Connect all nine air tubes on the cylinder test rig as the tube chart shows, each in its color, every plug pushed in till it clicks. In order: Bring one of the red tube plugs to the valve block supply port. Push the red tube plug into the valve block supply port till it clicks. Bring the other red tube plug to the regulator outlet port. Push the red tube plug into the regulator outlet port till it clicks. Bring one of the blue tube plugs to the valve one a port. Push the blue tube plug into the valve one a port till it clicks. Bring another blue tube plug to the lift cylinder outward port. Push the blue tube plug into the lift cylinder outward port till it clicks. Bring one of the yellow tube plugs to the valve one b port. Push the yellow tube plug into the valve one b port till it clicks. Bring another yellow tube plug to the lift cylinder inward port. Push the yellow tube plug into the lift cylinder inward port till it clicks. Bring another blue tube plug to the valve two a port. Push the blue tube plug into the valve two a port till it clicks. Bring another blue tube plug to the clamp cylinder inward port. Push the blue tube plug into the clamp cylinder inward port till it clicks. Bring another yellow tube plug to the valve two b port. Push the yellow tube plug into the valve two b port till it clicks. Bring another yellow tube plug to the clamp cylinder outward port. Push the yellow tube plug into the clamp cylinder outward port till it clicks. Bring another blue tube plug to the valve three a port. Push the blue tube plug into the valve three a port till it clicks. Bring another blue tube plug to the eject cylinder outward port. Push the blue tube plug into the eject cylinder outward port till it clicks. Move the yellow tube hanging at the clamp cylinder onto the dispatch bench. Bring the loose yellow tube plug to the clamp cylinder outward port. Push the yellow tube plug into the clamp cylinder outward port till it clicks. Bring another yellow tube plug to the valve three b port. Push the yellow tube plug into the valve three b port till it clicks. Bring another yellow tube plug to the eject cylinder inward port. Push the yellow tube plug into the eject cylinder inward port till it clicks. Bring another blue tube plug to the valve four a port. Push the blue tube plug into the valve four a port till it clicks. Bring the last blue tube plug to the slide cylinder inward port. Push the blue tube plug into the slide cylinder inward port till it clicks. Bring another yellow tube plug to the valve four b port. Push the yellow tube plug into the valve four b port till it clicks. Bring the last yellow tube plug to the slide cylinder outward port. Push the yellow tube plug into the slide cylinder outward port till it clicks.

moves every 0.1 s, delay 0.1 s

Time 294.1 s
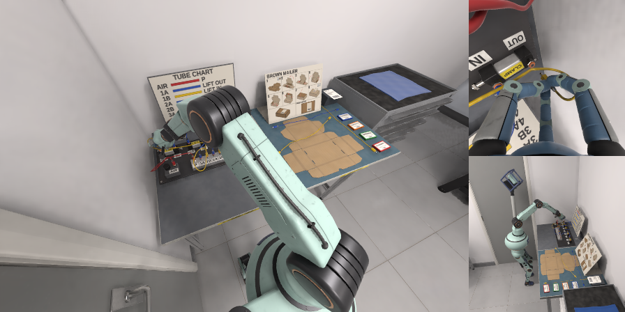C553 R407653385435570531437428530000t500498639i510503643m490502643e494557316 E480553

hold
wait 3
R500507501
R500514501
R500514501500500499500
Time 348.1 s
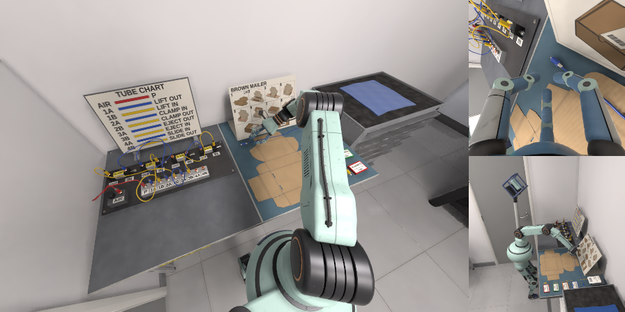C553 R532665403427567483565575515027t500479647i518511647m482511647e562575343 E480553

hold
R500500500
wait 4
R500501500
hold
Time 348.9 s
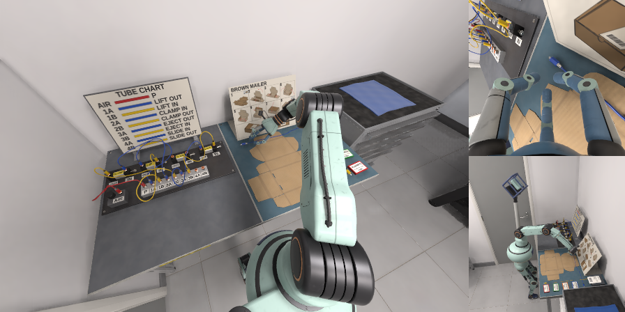C553 R532665403428567483565574516027t500479647i518511647m482511647e562575344 E480553

hold
hold
R492504503
R484509505
R478513505500501500500
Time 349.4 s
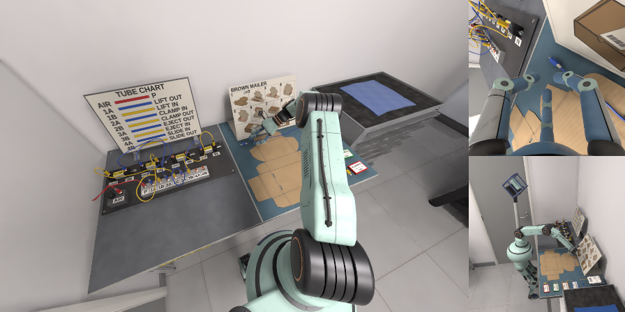C553 R530666403428567483565574516027t500479647i518511647m482511647e562576344 E480553

R477514505
R482514503
R489512501
R494510500
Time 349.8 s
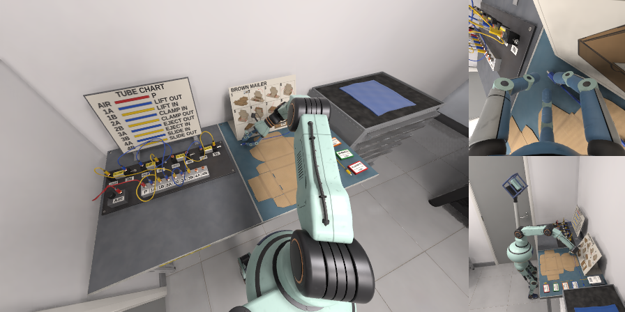C553 R522672405428567483565574515027t500479647i518511647m482511647e557580346 E480553

R498508500
R500507500
R500505500
R500503500
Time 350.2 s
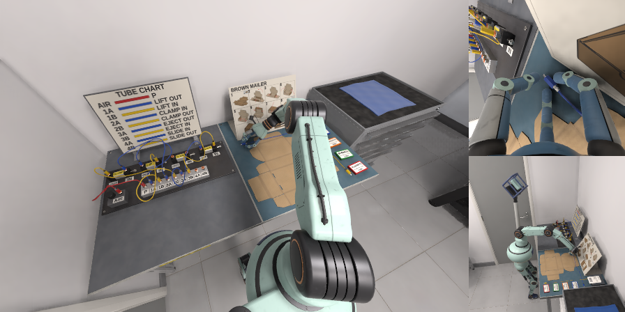C553 R520675405427567483565574515026t500479647i518510647m482510647e556583346 E480553

hold
Ri501502500m499503500
Ri501503500
Rt500506500i495499500m506499500
R500502500t500503499i496500499m504500499
R500503500t500514494i482492491m518492491
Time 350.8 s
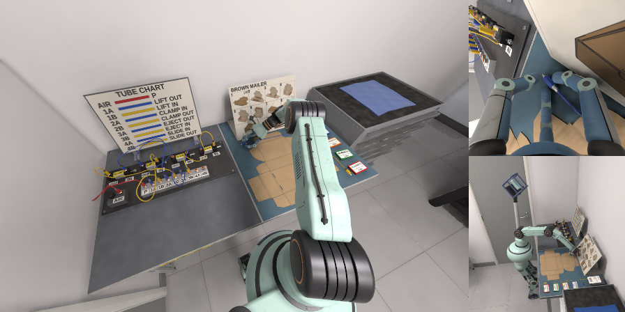C553 R520676406428567483565574515021t500482647i517508646m483508646e556583347 E480553

Rt500524486i470484479m530484479
Rt500529480i465481469m534481469
Rt500519486i468486472m532485472
hold
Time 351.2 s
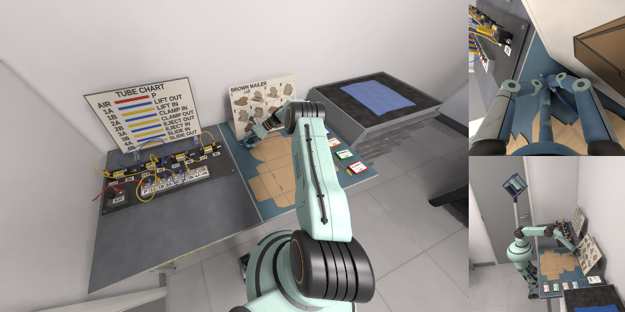C553 R520677405428567483565574515001t500495640i510502643m490502643e556584347 E480553

Rt500517488
hold
R500497500
R500494500
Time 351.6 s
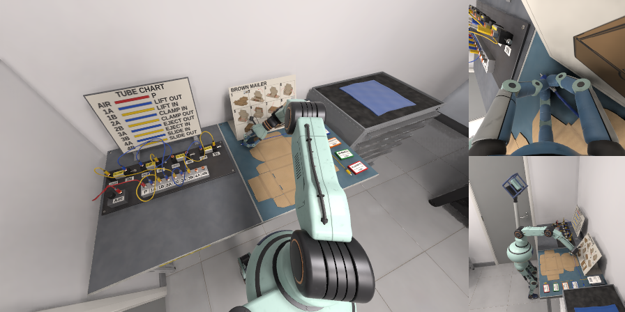C553 R520676405427567483565574515001t500496640i510502643m490502643e556584347 E480553

R500489500
R501485500
R501484500
R500485500
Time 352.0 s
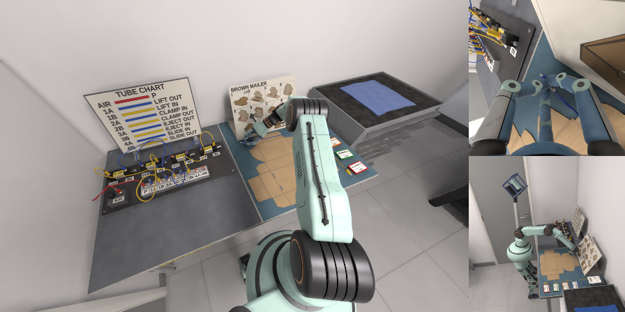C553 R520671406428567484565574515001t500496640i510502643m490502643e556580346 E480553

R499492499
R500496500
hold
hold
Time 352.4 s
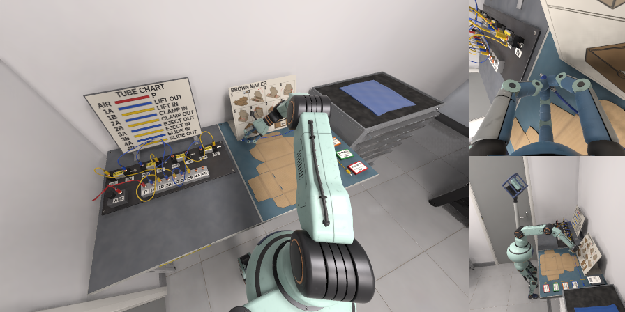C553 R520668405428567483565574515001t500496640i510502643m490502643e556577345 E480553

hold
R502487501
R504472502500498499500
R506457502502491495500
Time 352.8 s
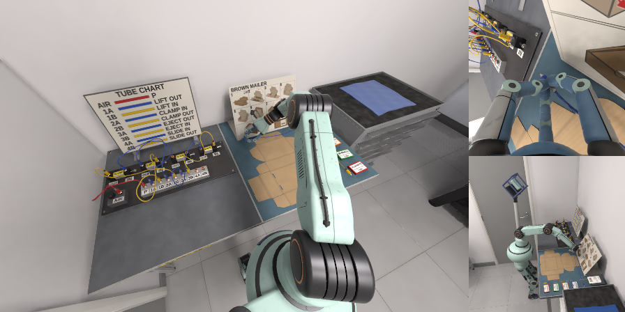C553 R521664406428567483565574515001t500496640i510502643m490502643e556576344 E480553

R506449502503484491500
R503445502505478488500
R500443500507475486500
R496446496508473486500
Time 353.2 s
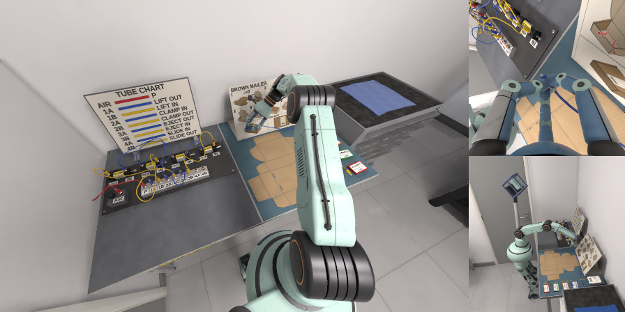C553 R523642406444578471568563537000t500496640i510502643m490502643e553568342 E480553

R492453491509473487500
R486459487511473489500
R481466483512473490500
R476473480513473490500
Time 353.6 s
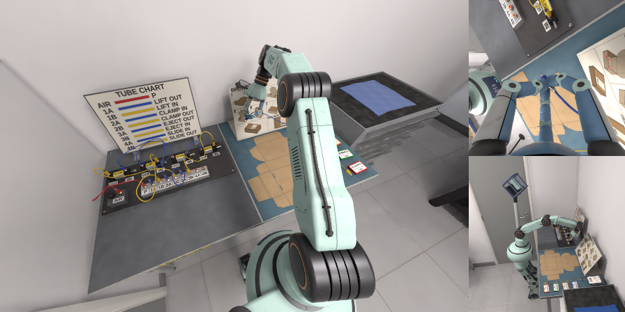C553 R520623402472590468557543570000t500496640i510502643m490502643e544558337 E480553

R474479478513473492500
R472483476514473494500
R471487474515474495500
R470492474516474496500
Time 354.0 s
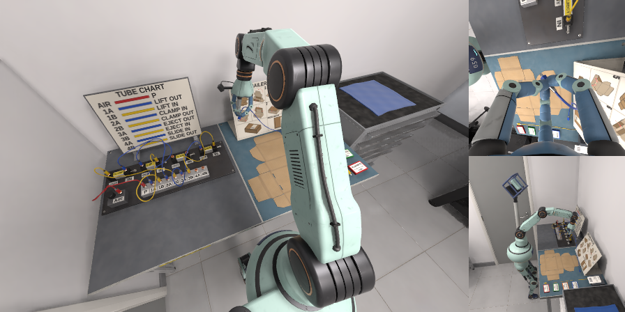C553 R509615392494598481527520594000t500496639i510502643m490502643e533541324 E480553

R469495474516474498500
R469497473516473500500
R470499473516473502500
R470502473515474504500
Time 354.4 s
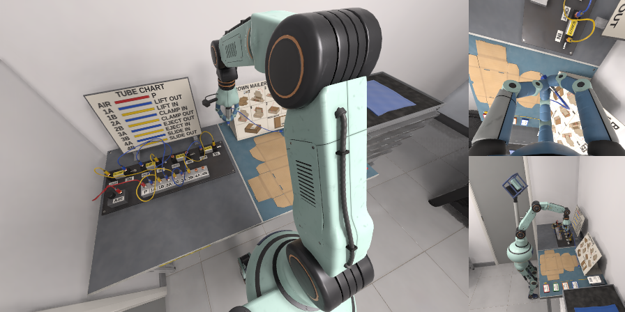C553 R496614382499600504487496599000t500496639i510502643m490502643e528526306 E480553

R471504474514475505500
R471506475514474507500
R472508476514474508500
R472512477513474510500
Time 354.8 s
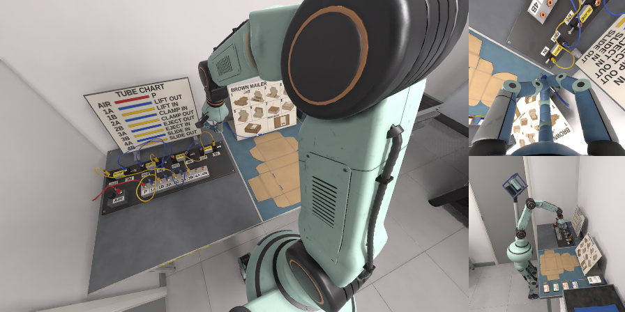C553 R482616372486596524452473584000t500496639i510502643m490502643e530518291 E480553

R472514478512473511500
R477515481509476511500
R481515485507480510500
R483517488506481510500
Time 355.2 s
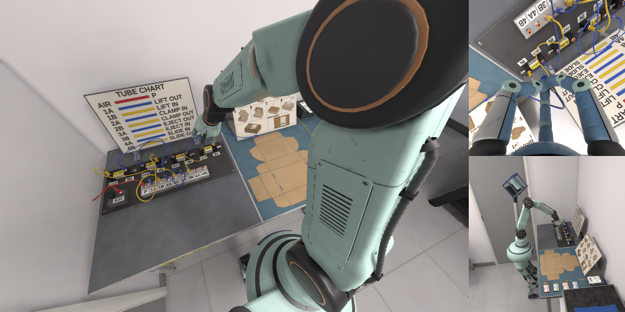C553 R471622363463588530432452555000t500496639i510502643m490502643e531516285 E480553

R485519490505482510500
R487519492504483510500
R487520493504483510500
R487530493504481512500
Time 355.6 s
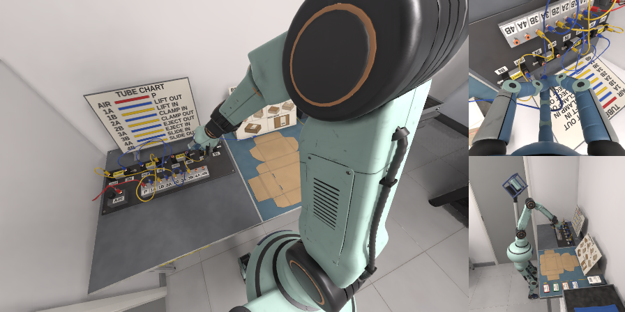C553 R464630358444580524427440533000t500496639i510502643m490502643e530518290 E480553

R487540494504479513500
R491543497503486509500
R495543497
R497534498
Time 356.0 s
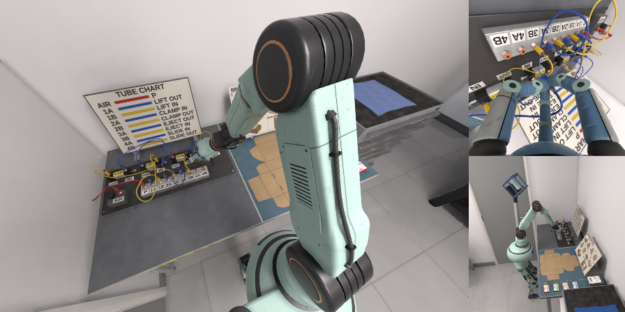C553 R459646355430570513431429513000t500496639i510502643m490502643e524527305 E480553

R499522499
R500512500
R501505500
R500501500
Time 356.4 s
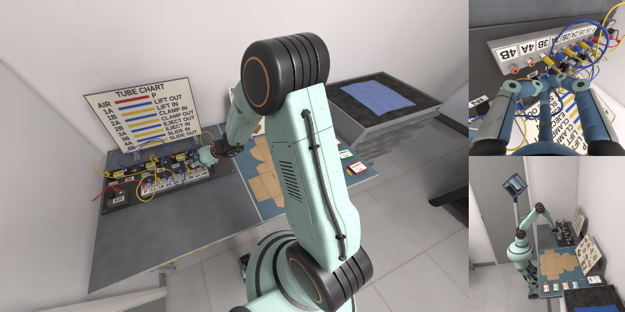C553 R458655355430570513431428513000t500496639i510502643m490502643e520534312 E480553

hold
hold
R500500500
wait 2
R500508500
R500515499
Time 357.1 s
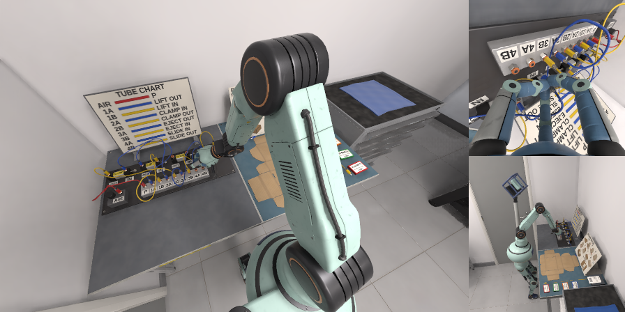C553 R458655355430570513431428513000t500496639i510502643m490502643e520534312 E480553

R500514500501500500500
R500510500
R500508499
R500507500
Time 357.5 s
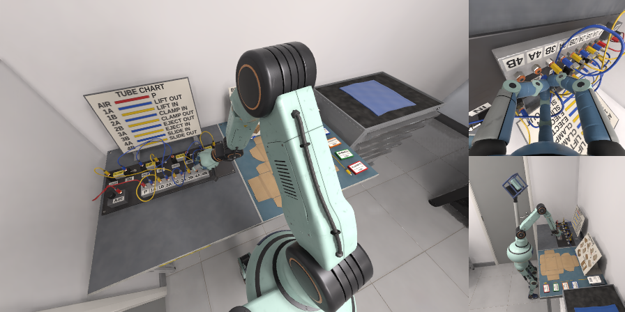C553 R458661355430570513431428512000t500496639i510502643m490502643e518538316 E480553

R500507500
R500507500
R500505500
R500504500
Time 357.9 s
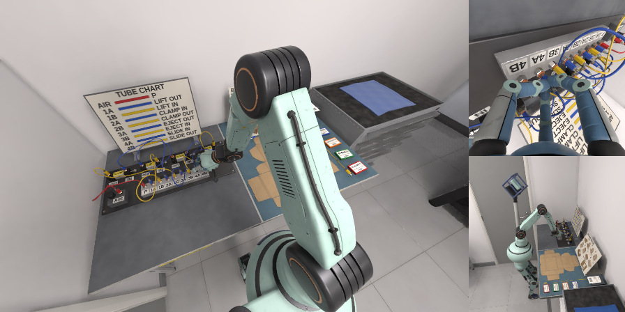C553 R458663355429569514432428512000t500497639i510503643m490502643e517540317 E480553

hold
hold
R500501500t500512491i471486475m530487474
R499500500499500498500t500501499i484493489m517494489
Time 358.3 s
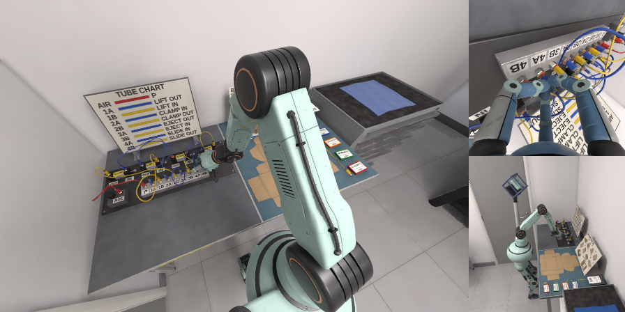C553 R458663355429569514432428512000t500497639i510503643m490502643e517540317 E480553

R498499499498500493500t500487506i502503501m499504501
R497499499497500487500t500482507i509508503m492509503
R497498499497500484500t500485506i510509504m490510504
R496497501498500483500m490509503
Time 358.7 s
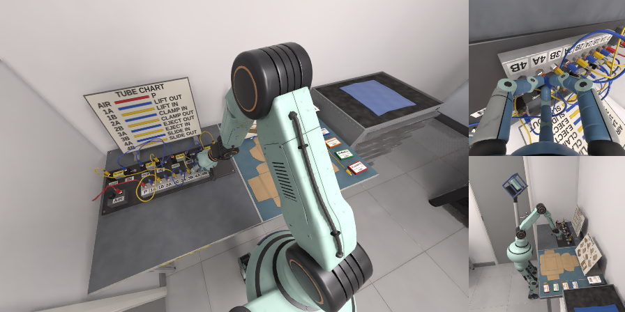C553 R458663355439578511423438514017t500483645i514507645m486507645e516538314 E480553

R496497501498500483500i503502501m496504501
R495497501497500484500m500501500
R495498501497500485500m502498500
R496499501498500484500
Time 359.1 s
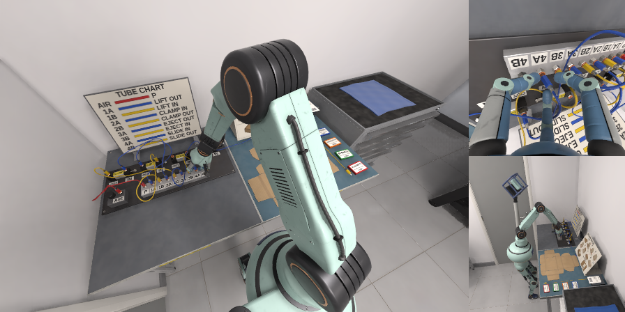C553 R456662355459591507410459516029t500479647i519511647m480512647e513535310 E480553

R497499501498501484500
R499499501498501485500
R500500501498500489500
R500500500499500495500
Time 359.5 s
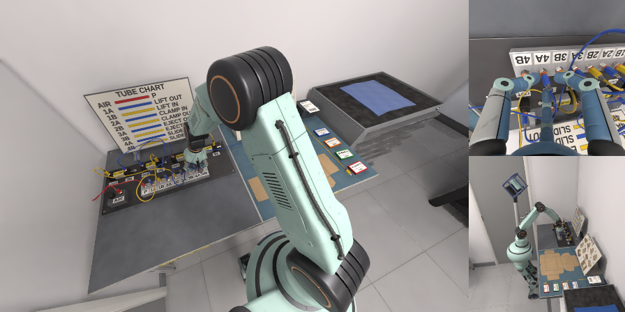C553 R456662355480598504404479518027t500479647i519511646m482511647e508537308 E480553

hold
R500500500500500499500
hold
hold
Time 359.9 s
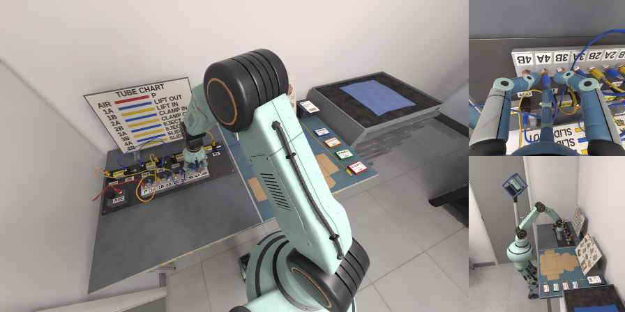C553 R456662356483598503403483518027t500479647i519511646m482510647e506538308 E480553

hold
R500500499t500505500i496498500m505497500
R500500498
Rt500505500i496498500m505497500
Rt500505500i496497500m505497500
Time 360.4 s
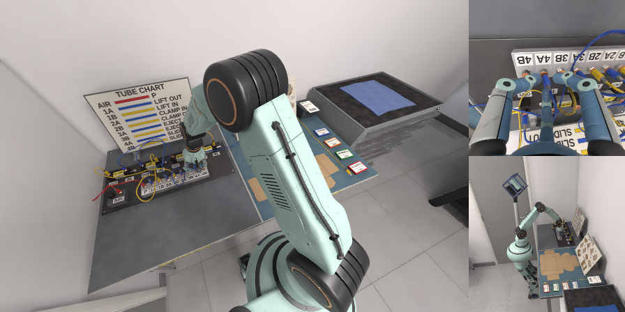C553 R456662355483598503403483518021t500482647i517510647m485509647e506538308 E480553

Rt500505500i496497500m505497500
Rt500505500i496497500m506497499
Rt500505500i495498500m501500499
Rt500500499i497499500
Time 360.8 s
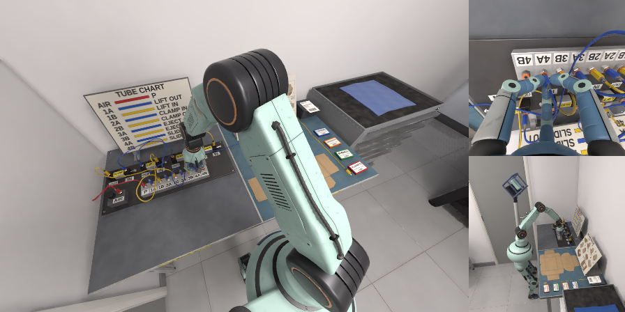C553 R456662355483598503403483518010t500488647i512507647m489506648e506538308 E480553

R501501500t500513493i484491490m519489489
R502502500t500523485i472484478m531482477
R502505500t500525485i471483476m532482475
R501507500t500525484i470483475m533481473
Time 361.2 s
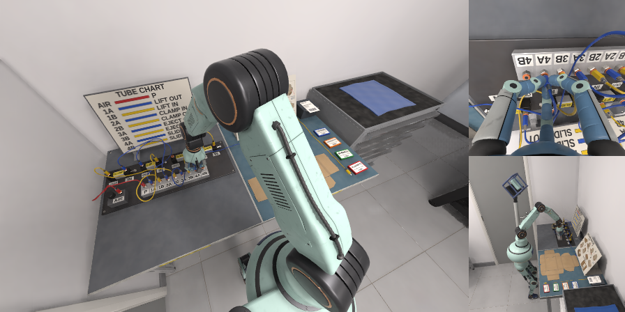C553 R456662355483598503403483518006t500490646i510506646m490506647e506538308 E480553

R500510500t500527481i467481470m535479468
R500513500t500529478i464479465m538477463
R500514500t500530477i463478463m539477461
R500513499i464478464
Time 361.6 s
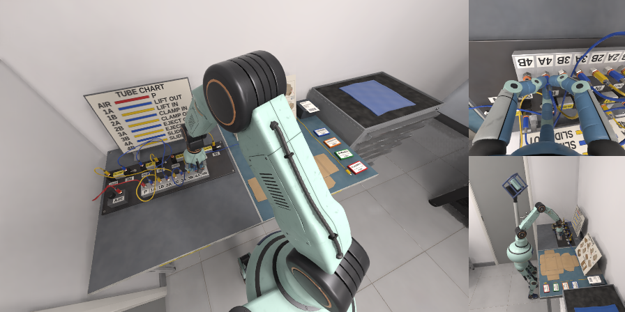C553 R456664355483598503403482518005t500492645i509506646m491506646e506539309 E480553

Rm539476461
hold
R499508499
R499503499
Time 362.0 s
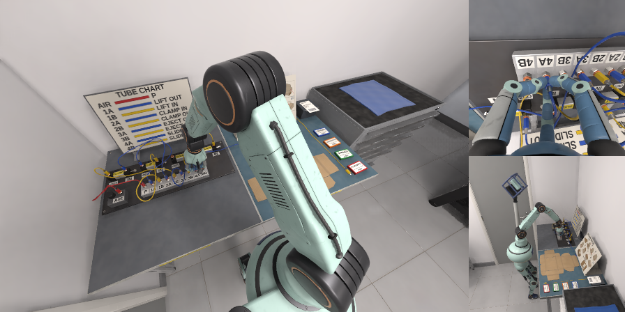C553 R456664356482598504403482518005t500492644i509507645m491507646e505539309 E480553

R499501500
R499499500
hold
R500499499
hold
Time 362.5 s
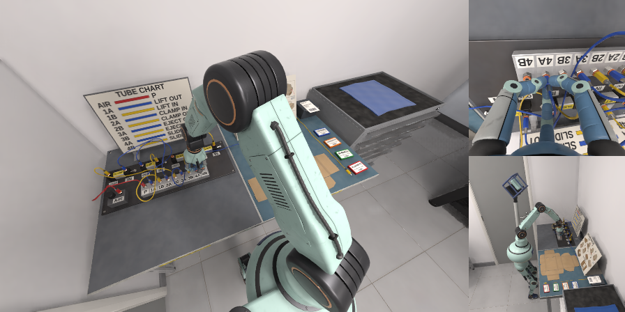C553 R457663355483598503403483518005t500492645i509506646m491506647e506539309 E480553

hold
Rt500527481i467480469m536478466
R500500499t500512492i481488486m521487484
Rt500494500i501500498m499500497
Rt500488501i509505501m491505500
R500499500t500487501i510506501m490506500
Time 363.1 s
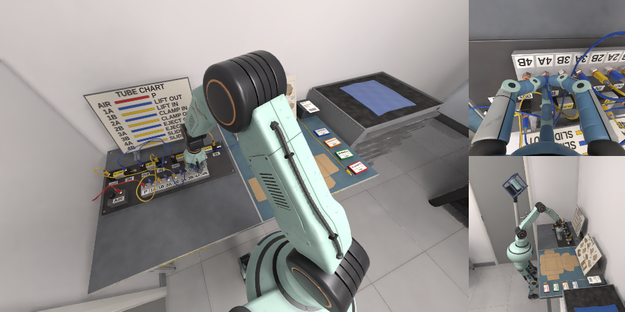C553 R457664355483598503403483518009t500488645i511506645m489506646e506539308 E480553

R500496500t500491502i509505502m491505501
R500493500t500498501i503502501m494504501
R500489500
R500481500
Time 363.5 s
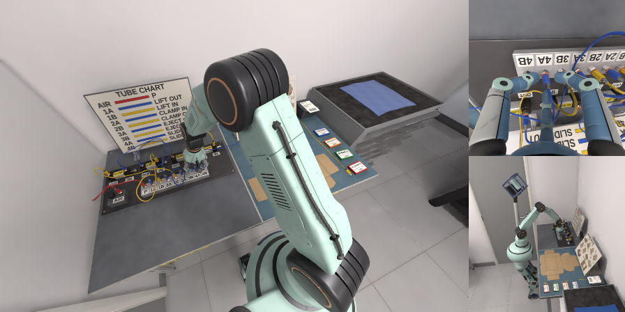C553 R457661355483598503403483518030t500478647i520511647m479512646e506538308 E480553

R500471500i499499500
R502460501
R505452504500500499500m501500500
R513450511499496494500
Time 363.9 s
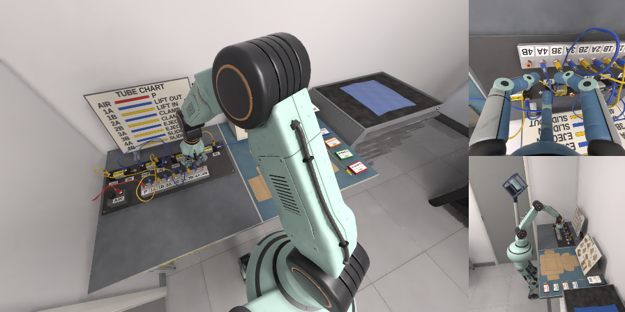C553 R457647355483598503403483518030t500478647i519511647m478513647e511532303 E480553

R522453518498492487500m503498500
R532466526498488481500
R539479532499486478500
R544492536500486476500
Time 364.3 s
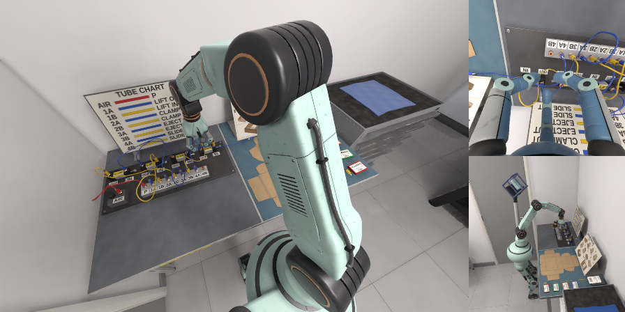C553 R469629364503600500400503504028t500478647i519510647m481511647e515529301 E480553

R546502537502486476500
R545510535503486477500
R547514535504486477500
R545520534505486478500
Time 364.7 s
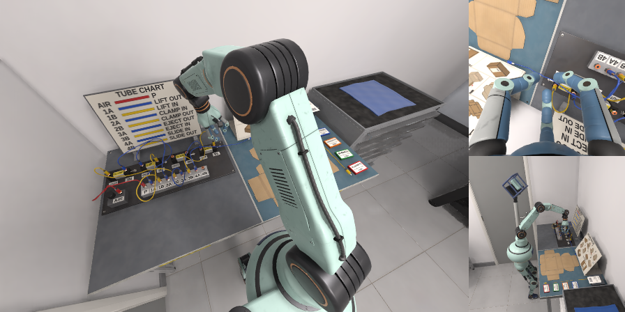C553 R490630379535593506408535485027t500478647i519510647m481511647e513535309 E480553

R543525532506486479500
R542532529507487480500
R539537527508487481500
R531539521507489484500
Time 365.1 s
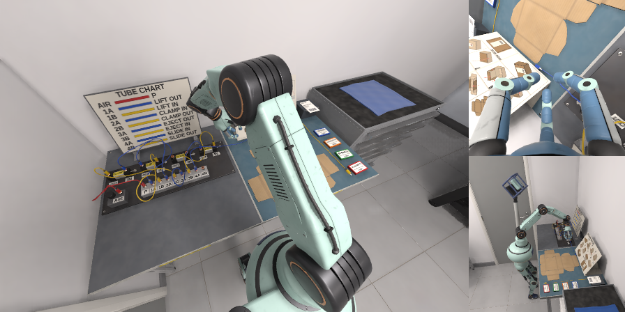C553 R509640392558579521426562473027t500478647i519510647m481511647e511543317 E480553

R522538515506491488500
R513531509504495493500
R507524504502497497500
R504514501
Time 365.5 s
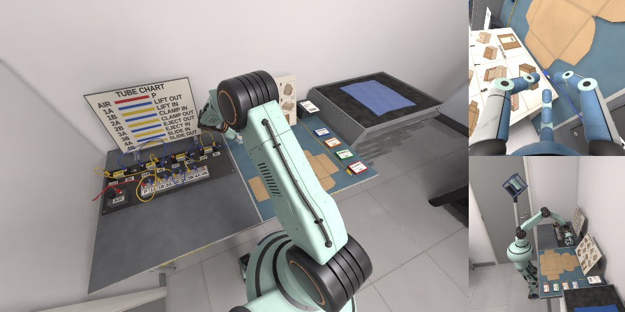C553 R518654398566567532440574470027t500478647i519510647m481511647e509552323 E480553

hold
R500502500
hold
hold
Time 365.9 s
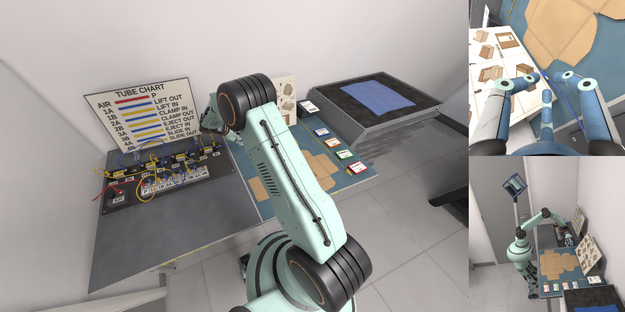C553 R518657399566567533440574470027t500478647i519510647m481511647e508554324 E480553

hold
R505498503498498504500
R510497506497495508500
R514498509495493512500
R516500511493492515500
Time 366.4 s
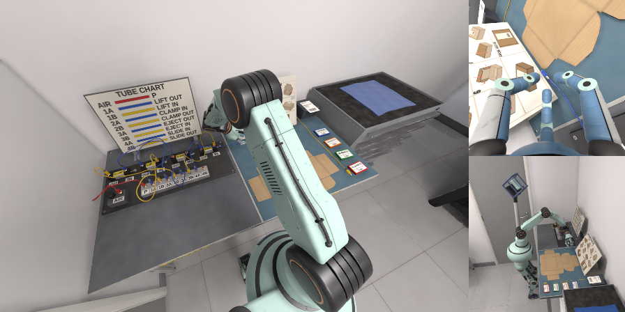C553 R520656400561571534437570466027t500478647i519510647m481511647e512551324 E480553

R516503513492490517500
R516505514492489518500
R516507515492489518500
R516509516492490518500
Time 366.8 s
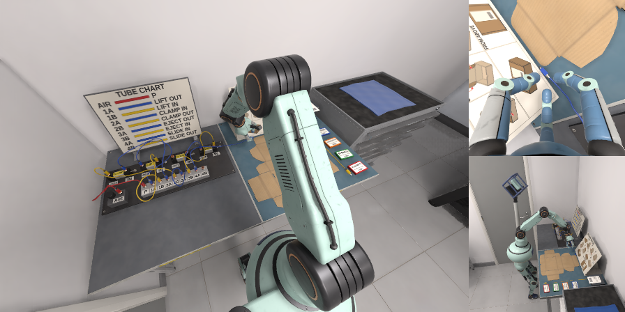C553 R527658405537587532429549450027t500478647i519510647m481511647e524545325 E480553

R515513517492490518500
R514516518493490518500
R511519517495491514500
R506519514497494509500
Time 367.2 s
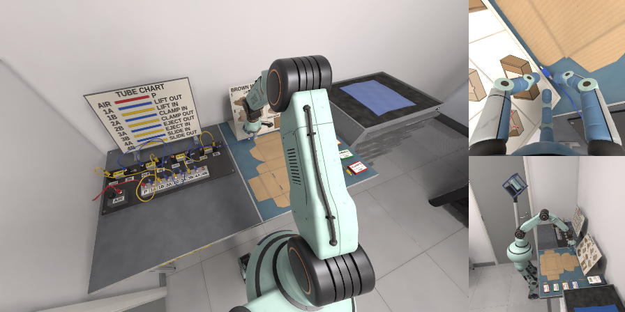C553 R532663412508596526427524435027t500478647i519510647m481511647e536548330 E480553

R502516509498497505500
R500510505
R500506501
R500503501
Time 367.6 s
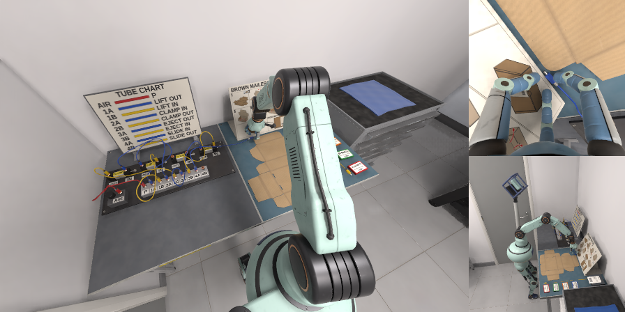C553 R534670416499597523429515431027t500478647i519510647m481511647e539555335 E480553

hold
hold
hold
R500505500
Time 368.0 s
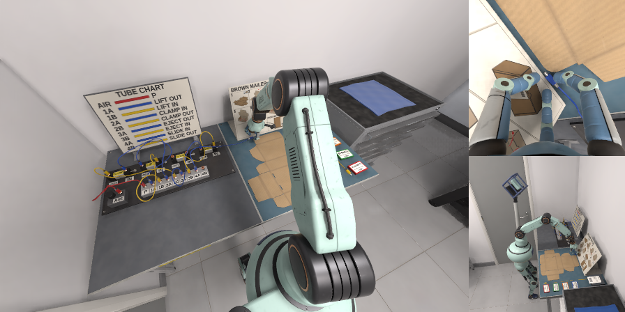C553 R534671417499597523429515431027t500478647i519510647m481511647e539555335 E480553

R500510501
R500510501499500500500
R500508500
R500506500498500499500
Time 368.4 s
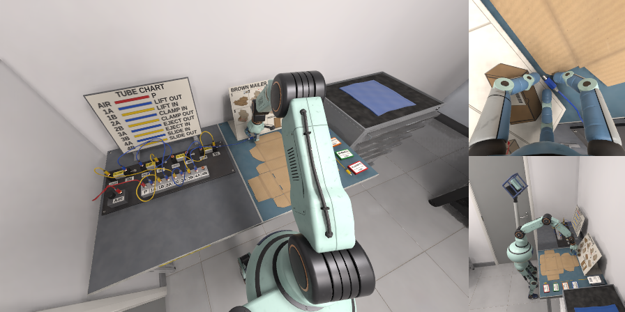C553 R534674417499597522429515431027t500478647i519510647m481511647e539557336 E480553

R500504499497500499500
R500503499495500498500
R500503498494500497500
R499503496494500498500
